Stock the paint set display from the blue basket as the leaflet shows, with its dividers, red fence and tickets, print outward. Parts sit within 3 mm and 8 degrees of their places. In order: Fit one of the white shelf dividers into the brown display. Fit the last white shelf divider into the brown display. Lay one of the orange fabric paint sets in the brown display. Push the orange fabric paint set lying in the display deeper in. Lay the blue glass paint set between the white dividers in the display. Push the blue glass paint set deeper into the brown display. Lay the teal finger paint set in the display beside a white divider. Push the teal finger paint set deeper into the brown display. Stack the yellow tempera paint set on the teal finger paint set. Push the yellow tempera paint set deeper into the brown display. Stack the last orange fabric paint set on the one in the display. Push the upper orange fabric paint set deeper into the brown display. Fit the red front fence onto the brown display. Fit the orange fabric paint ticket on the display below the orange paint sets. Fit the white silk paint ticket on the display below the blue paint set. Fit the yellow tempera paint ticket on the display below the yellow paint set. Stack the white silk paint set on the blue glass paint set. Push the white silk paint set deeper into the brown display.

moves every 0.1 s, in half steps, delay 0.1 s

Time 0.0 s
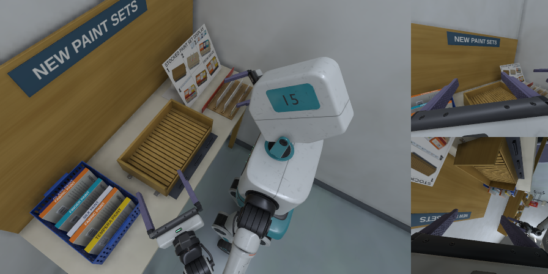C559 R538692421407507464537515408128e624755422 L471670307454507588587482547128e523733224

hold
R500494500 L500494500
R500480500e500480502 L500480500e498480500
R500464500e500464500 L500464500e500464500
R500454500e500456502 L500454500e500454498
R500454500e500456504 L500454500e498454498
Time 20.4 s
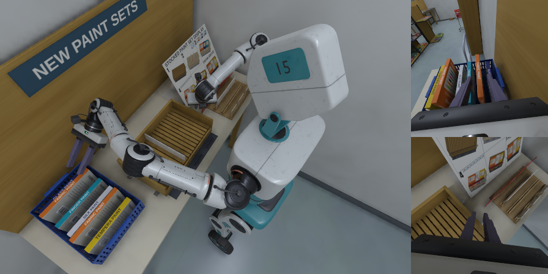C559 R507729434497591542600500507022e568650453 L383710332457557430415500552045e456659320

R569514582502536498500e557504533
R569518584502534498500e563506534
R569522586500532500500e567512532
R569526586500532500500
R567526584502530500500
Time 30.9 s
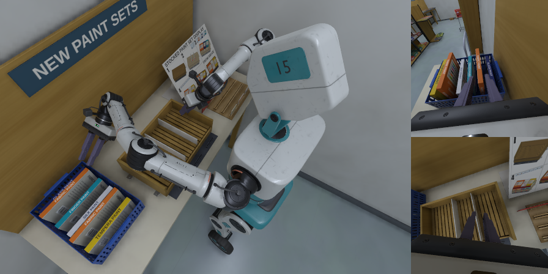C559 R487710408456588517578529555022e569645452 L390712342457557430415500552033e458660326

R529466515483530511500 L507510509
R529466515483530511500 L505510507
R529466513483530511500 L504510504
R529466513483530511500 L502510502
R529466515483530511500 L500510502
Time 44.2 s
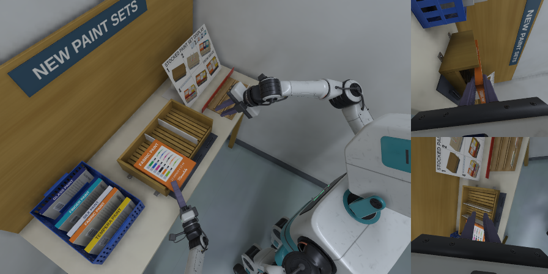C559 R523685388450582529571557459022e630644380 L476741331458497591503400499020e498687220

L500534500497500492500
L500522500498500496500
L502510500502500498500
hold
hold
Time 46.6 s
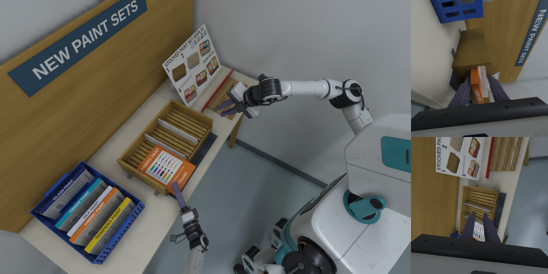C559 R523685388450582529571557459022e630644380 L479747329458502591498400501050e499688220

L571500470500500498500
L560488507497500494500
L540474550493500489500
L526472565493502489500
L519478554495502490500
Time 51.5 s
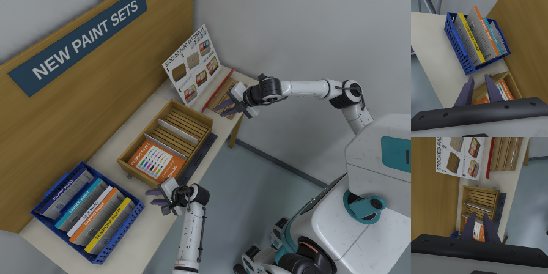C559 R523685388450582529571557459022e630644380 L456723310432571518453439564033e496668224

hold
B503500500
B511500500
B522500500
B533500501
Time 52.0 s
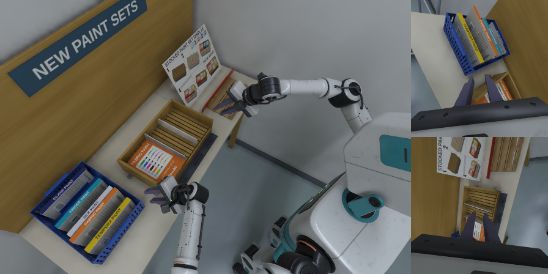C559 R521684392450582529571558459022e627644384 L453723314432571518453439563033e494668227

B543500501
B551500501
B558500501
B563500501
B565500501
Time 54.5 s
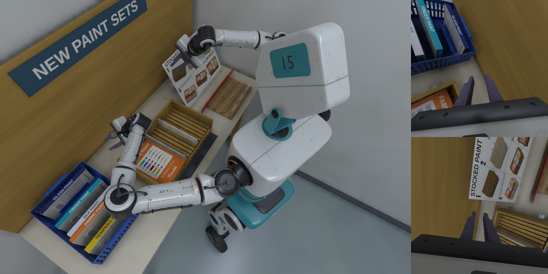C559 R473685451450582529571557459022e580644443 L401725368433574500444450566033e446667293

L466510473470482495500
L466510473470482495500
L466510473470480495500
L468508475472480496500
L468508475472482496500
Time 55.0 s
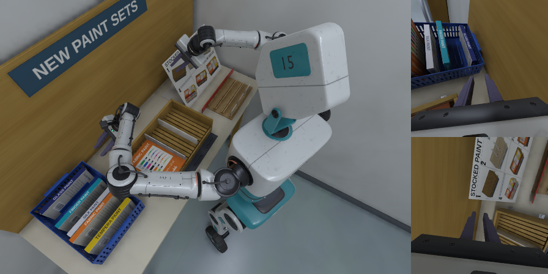C559 R473685451450582529571557459022e580644443 L392728361440573468430472566033e445665310

L468508473470482495500
L468506475472482496500e508504569
L468506477472482496500
L468504477472484496500
L474506480476486496500
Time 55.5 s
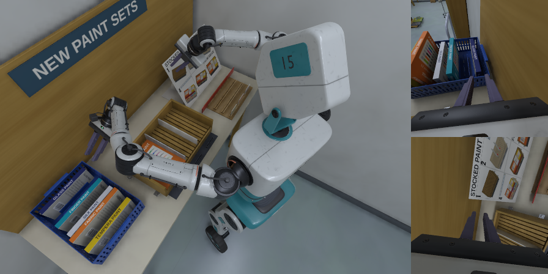C559 R473685451450582529571557459022e580644443 L383730354452564440419493558033e448669329

L479504484482488498500
L485500489488492499500
L491500493492496499500
L496500496
L498500498500500502500
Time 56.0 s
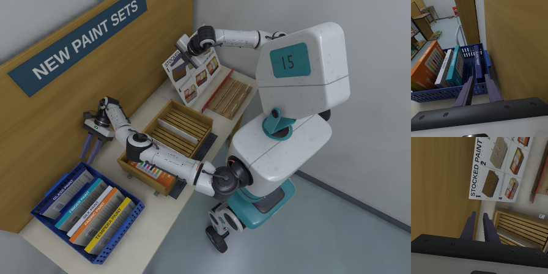C559 R473685451450582529571557459022e580644443 L380731351458558430415501552033e451674339

hold
hold
hold
L495514488
L488528473
L481536464
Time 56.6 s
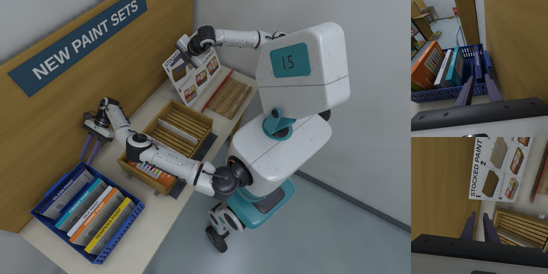C559 R473685451450582529571557459022e580644443 L379733349457557430415500552033e450675337

L477536462
L477534462
L479530464
L484522474
L489514483
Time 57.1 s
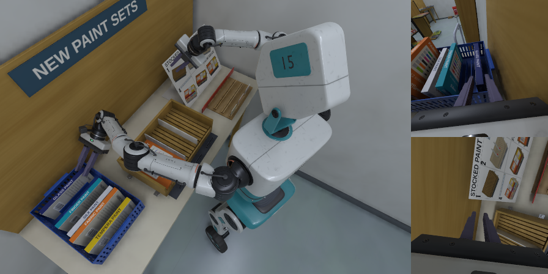C559 R473685451450582529571557459022e580644443 L373742339457557430415500552033e448679332

hold
L498502498
L500500500500500500485
hold
hold
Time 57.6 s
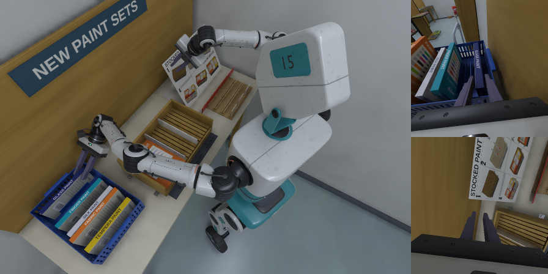C559 R473685451450582529571557459022e580644443 L372743338457557430415500552025e448680331

hold
L500500500
hold
L500500500500500500496
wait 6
L500478500
L500452498
Re502500500 L500422498500500502500e494452481
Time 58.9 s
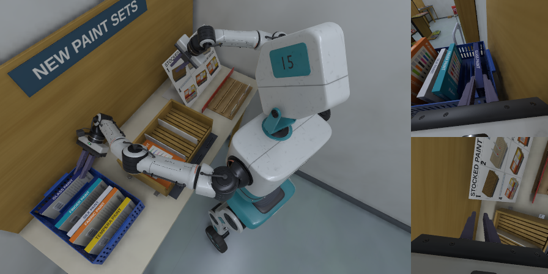C559 R473685451450582529571557459022e580644443 L372738338457558431415500552021e448677329

L502406500
L502400498502502502500
L503402494506506503500
L505404490512510505500
L507406487516512505500
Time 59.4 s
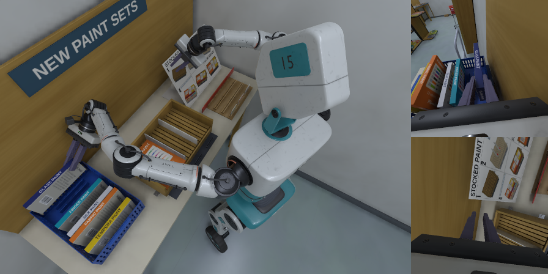C559 R473685451450582529571557459022e580644443 L373712337453561437418495556021e446662317

L507408485520514506500e505452416
L507412485520514506500
L507424489518514506500
L505440490514510505500
L503458494510506505500
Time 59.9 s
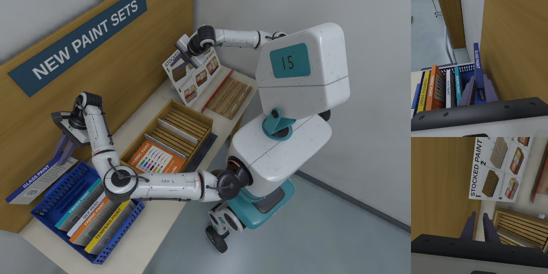C559 R473685451450582529571557459022e580644443 L375691333443569455426480564021e448654297

L502474498506504505500
L502488498
L500494500
hold
hold
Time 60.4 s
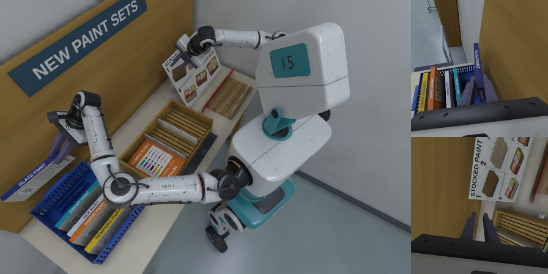C559 R473685451450582529571557459022e580644443 L375688333441569459428477565021e449654295

L500498500498500502500 B499500500
B493500500
B483500500
B470500500
B459500500
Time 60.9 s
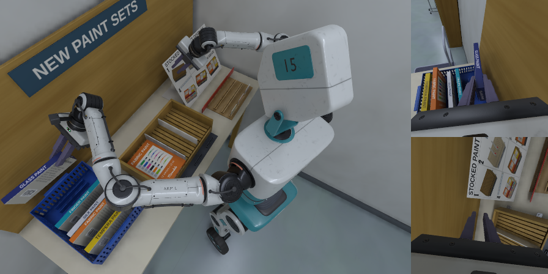C559 R477685446450582528571557459022e584644437 L379688328441569458427478565021e453654290

B450500499
B443500499
B438500499
B436500500
B437500500
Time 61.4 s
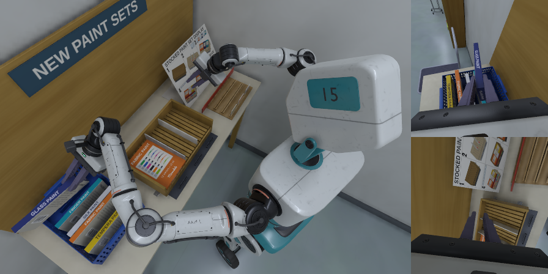C559 R497685421450582529571557459022e604644413 L399688303441569458428477565021e472654265

B440500499
B446500499
B454500500
B463500500
B474500500
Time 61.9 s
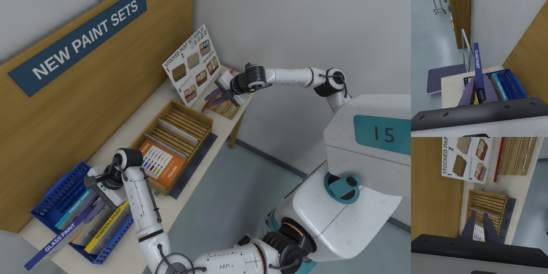C559 R515684398450582529571558459022e621644391 L416688281441569459428477565021e489654243

B487500500
hold
hold
hold
hold
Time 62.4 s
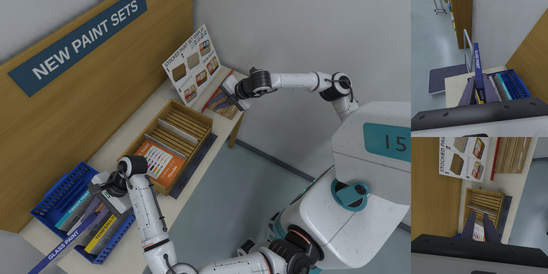C559 R516685397450582529571557459022e623644388 L418688279441569458428478565021e491654241

hold
hold
hold
L512500525506504503500
L523500552514510505500
L533502579519516508500
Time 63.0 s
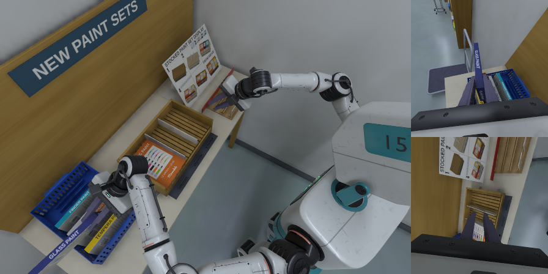C559 R516685396450582529571557459022e623644388 L419688282439570462430474566021e491654240

L540504594523520508500
L543502602527520508500
L545502602527520508500e500498504
L545502602527522508500e499498506
L547502603527522508500e499500508
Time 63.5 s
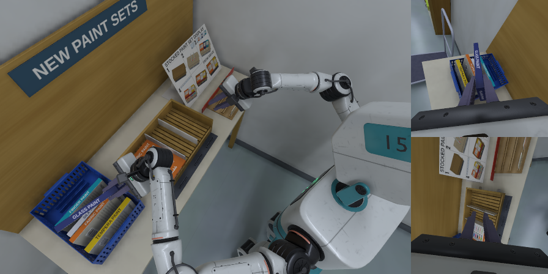C559 R516685396450582529571557459022e623644388 L431689308430571492445453569021e491654241

L548504597527520508500e497506508
L548508591527520508500e497506506
L549514583527520508500
L550520575527520508500
L550524567525520508500
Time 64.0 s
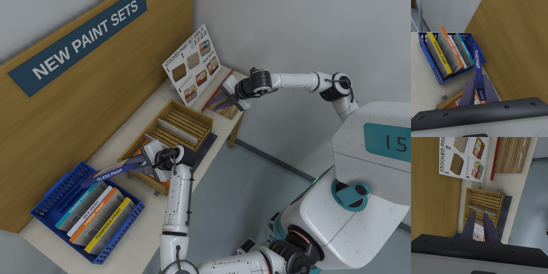C559 R517685396450582529571557459022e623644388 L444692334426563524463432563021e490657243

L551528559526520506500
L553530553526520506500
L554534545527520508500
L555540539525520508500
L555546533526520506500e499528490
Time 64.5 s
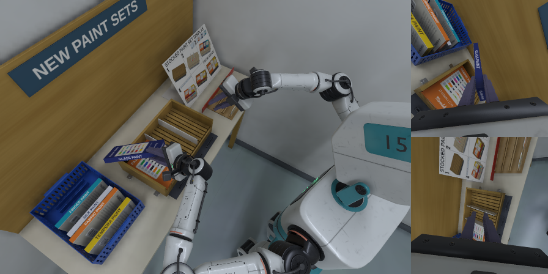C559 R517685396450582529571557459022e623644388 L458701349430548552479416549021e489665240

L558548529526518506500
L558546525525518508500
L558546523525520508500
L558548523525520508500
L558546523526518506500
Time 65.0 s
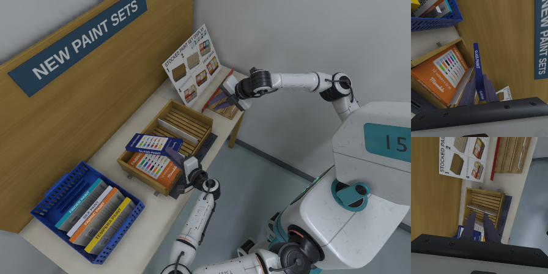C559 R517685396450582529571557459022e623644388 L474715356439528574492405530021e488676240

L558546525526518506500
L558544525525520508500
L558544521523520508500e503546532
L555540519521516508500
L547532518520514506500
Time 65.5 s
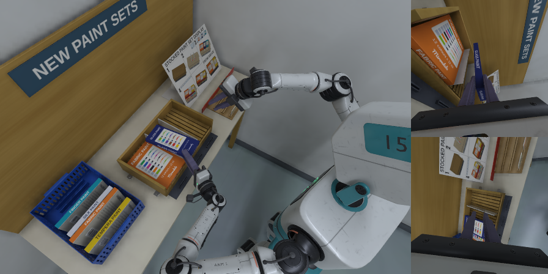C559 R517685396450582529571557459022e623644388 L490728362452506588501400508021e489689247

L531522511514510503500
L520512506508506503500
L510504503
L504500502504502502500
hold
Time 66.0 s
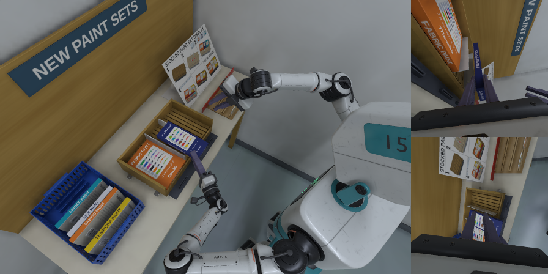C559 R517685396450582529571557459022e623644388 L496733365458498591504400499021e490694250

hold
hold
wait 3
L498496500
hold
hold
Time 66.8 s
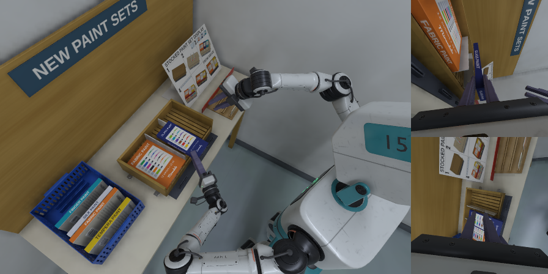C559 R517685396450582529571557459022e623644388 L496733365459497591504400499021e490694250

hold
L500500500
L498504502
L498504502
L498504502
L500510500
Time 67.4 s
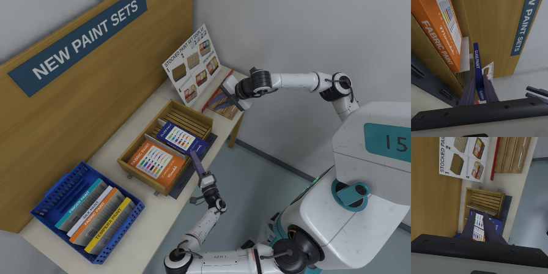C559 R517685396450582529571557459022e623644388 L495734365459497591504400499021e490695251

L500516500
L500522500
L502526500502500500500
L502534500500500496500e503512514
L500540500497500492500
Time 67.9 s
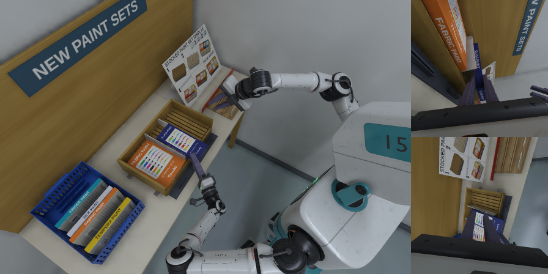C559 R517685396450582529571557459022e623644388 L496741365459498591503400499021e491698253

L500534500497500492500
L500522498498500496500
L500510500500500498500
hold
L500498500
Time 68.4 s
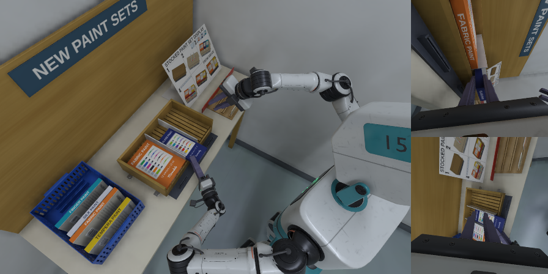C559 R517685396450582529571557459022e623644388 L496747365459502591497400501021e491699254

hold
hold
L500498500500500500528
hold
hold
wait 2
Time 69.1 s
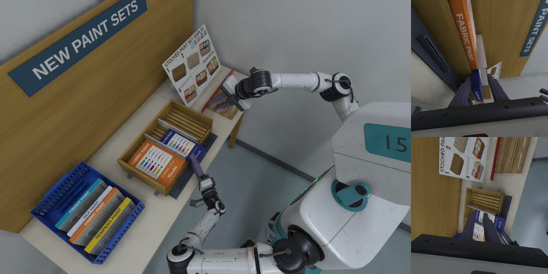C559 R517685396450582529571557459022e623644388 L496746365459502591497400501049e491699254

hold
L511502491
L534502479
L557500473
L570494476498500496500e505512509
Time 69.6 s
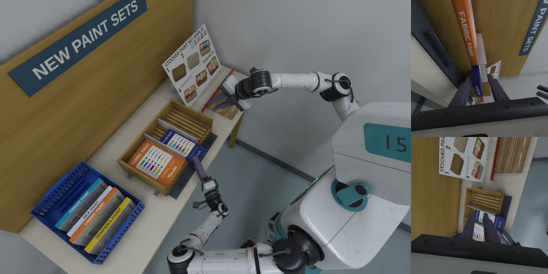C559 R517685396450582529571557459022e623644388 L502747362459502591497400501049e492701253

L562482498495500491500
L540472530493500489500
L518472544493500489500
L505480535495500491500
L492490523
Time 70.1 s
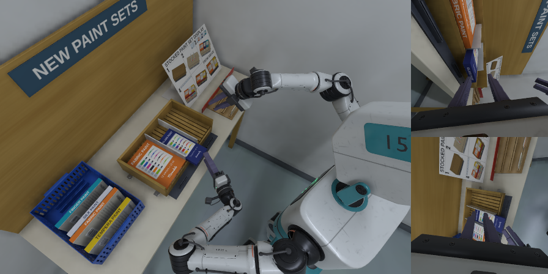C559 R517685396450582529571557459022e623644388 L512741367459511591489401507049e492700259

L476496518
L468500517
L466500519
L466500519e495486506
L464500519
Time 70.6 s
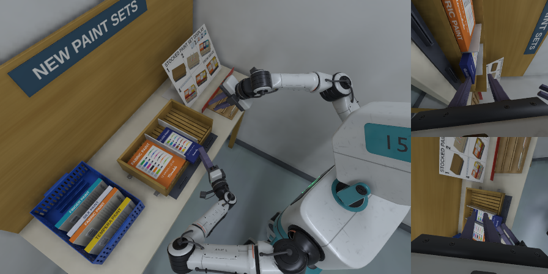C559 R517685396450582529571557459022e623644388 L504740372459511591488401507049e491697259

L466500519
L466500519
L470502517
L477500514
L485500509
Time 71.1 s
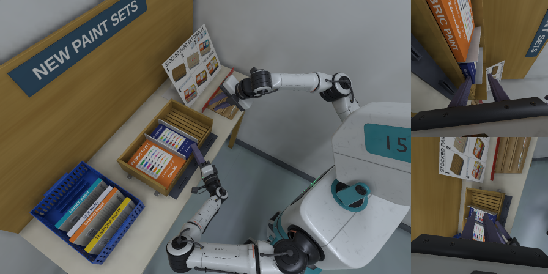C559 R517685396450582529571557459022e623644388 L496741377459511591488401507049e490696260

hold
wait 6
L502502500
hold
hold
hold
